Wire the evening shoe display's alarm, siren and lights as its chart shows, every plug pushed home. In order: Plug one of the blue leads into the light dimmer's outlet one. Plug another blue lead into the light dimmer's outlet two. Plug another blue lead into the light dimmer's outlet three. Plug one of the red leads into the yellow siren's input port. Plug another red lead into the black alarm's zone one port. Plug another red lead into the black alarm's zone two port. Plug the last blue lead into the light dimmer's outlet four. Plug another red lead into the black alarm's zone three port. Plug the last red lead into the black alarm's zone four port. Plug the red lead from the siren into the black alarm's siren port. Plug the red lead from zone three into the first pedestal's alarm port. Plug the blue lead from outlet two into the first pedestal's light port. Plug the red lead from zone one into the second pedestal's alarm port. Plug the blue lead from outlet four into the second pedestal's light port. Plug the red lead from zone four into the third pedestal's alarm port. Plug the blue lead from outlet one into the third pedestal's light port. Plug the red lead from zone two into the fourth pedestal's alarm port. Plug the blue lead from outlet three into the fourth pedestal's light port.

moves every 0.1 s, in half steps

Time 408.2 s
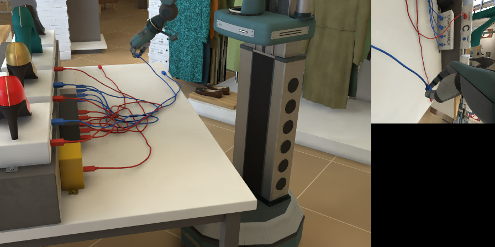C524 R452630712479577560418519446001t515536625i516559626m507544564e497495696

R466470450513468490500t501510497i501491497
R466474450513470490500
R467476448513470490500t501509497
R467478448513468490500t502510497i502489497
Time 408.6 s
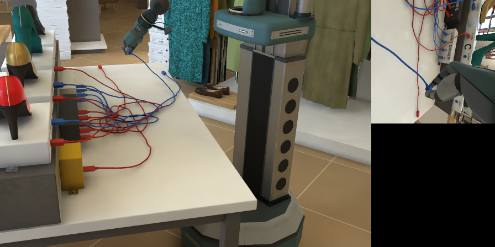C524 R445624701470573561435531431001t515536625i516559626m507545563e501490689

R467482448512468492500t501509497i501490497
R467484448512470492500t501511497i502489497
R465484447512468492500t501513496i502487496
R465486446514468492500t501511496i502489496
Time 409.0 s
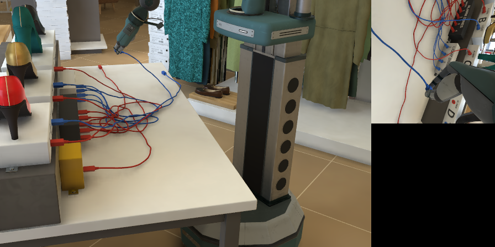C524 R437621691460569560455542421001t515537625i516559626m507545563e502489683

R465488446514468492500t501512496i502487495
R465490446514468492500t502514495i503485495
R464492445511470494500t502516494i503484494
R462492442513470494500t502517494i503482494
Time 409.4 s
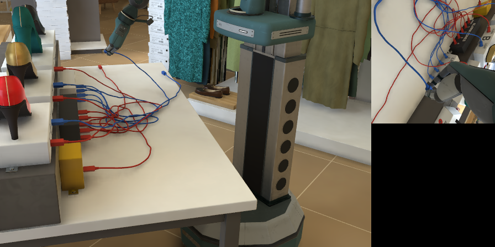C524 R429619679450566556476552418000t515537624i517559626m507545563e502490678

R461494442513468494500t502518494i502481493
R459494441514468492500
R456494438514468492500
R452494436513468494500
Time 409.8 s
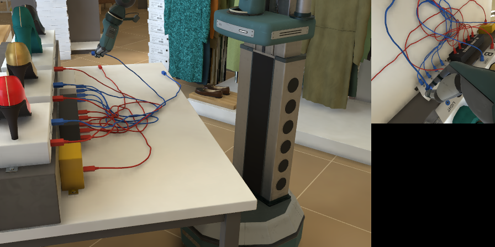C524 R419617666440563549500561421000t515537625i516559626m507545563e499493672

R444496435512468496500
R438498435512470496500
R439504448510476495500
R445508465508482497500
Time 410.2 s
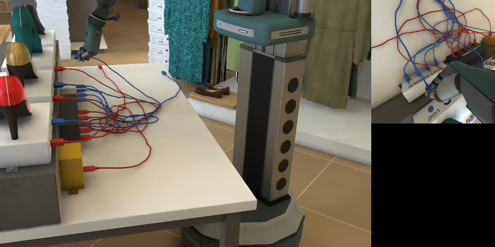C524 R405617654433562541517567428000t515537625i516559626m507545563e493500666

R459508479504490500500
R472508489502496501500
R483504493t502515495i503484494
R491502496t501510497i502489496
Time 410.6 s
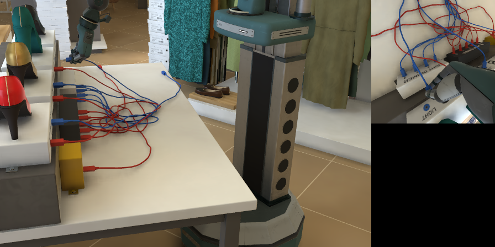C524 R400619652432561540520568429000t515537625i516559626m507545563e490505665

R496500499t501508497i501491497
hold
hold
R499500502
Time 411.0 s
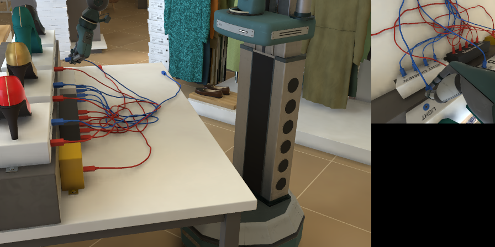C524 R399619652432561540520568429001t515536624i516559626m507545563e490505665

R489502511499504497500
R477504521500508496500
R476504523498510495500
R482502519499508497500
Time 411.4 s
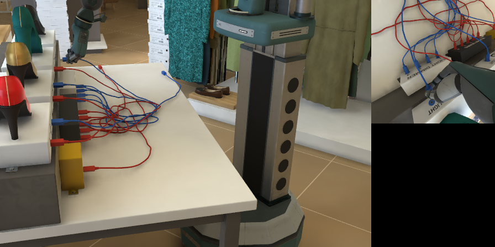C524 R395620656436564543517567428001t515536624i516559626m507545563e487508666

R489500511499506497500
R493500506
hold
R499500502
hold
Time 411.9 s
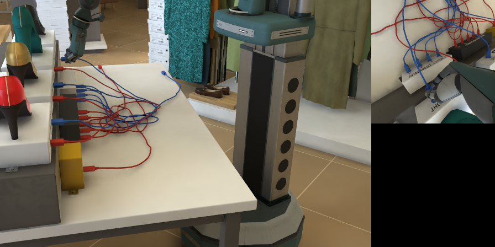C524 R394620657438564544517567427001t515536624i516559626m507545563e486510667

hold
R496500499502498501500
R493500497502496501500
R489500496
R488500497
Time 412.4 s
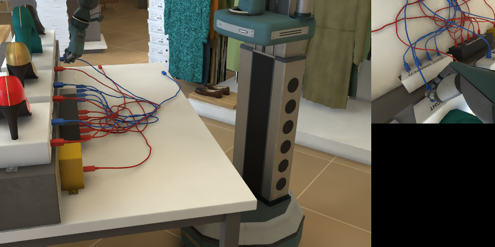C524 R393620657437564544518567428001t515536624i516559626m507545563e486511667

R490500498
R492500499
R493500497
R493500497501498498500
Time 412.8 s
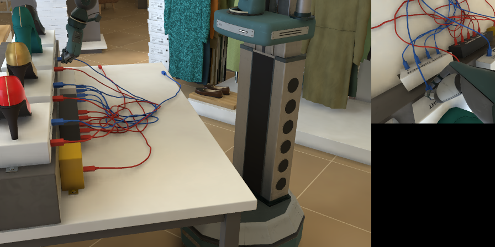C524 R391620656437564544518567428001t515536624i516559626m507545563e485512666

hold
R498500499500500500500t501510498i502489497
Rt500511497i502488496
Rt500513496i502486495
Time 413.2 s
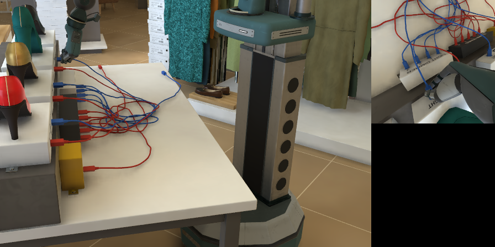C524 R390620656437564544519567428001t516536625i516559626m507545563e484513666

Rt500509497i502491497
Rt500510497i502489497
Ri501490497
Ri501490497
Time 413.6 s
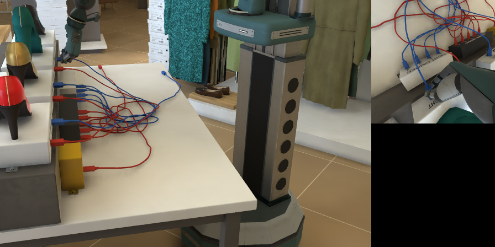C524 R390620656437564544519567428001t516536625i516559626m507545563e485513666

R497500501t501513496i502486495
R492498499501498498500t502520493i504480492
R487498499503496497500t502525490i505475489
R484500498503494497500t502528488i504473487
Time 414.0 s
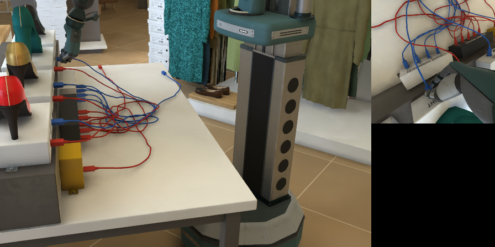C524 R390620656437565543521568429000t517537625i517558626m507545563e484514666

R482498497503494497500t502530486i504470485
R479496498503496497500
R479498498503496499500
R479500498
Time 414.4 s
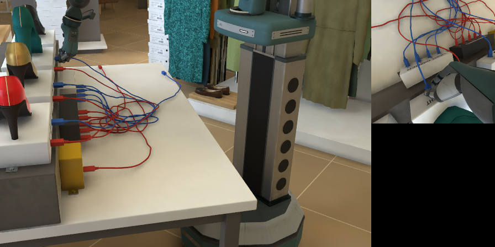C524 R388619655438566542525568432000t518537624i517559626m507545563e483516666

R485500500500498500500
R484498502500498500500
Rt499528487
R486498499498504506500t501528487
